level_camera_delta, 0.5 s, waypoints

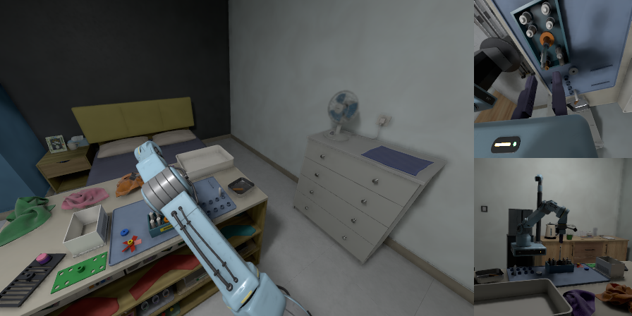R -363 508 582, -1 100 0, -39 0 92, 26. Base. Camera 729, 0 50 86, 100 0 0

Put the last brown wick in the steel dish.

R574559505500525499500 B500500500
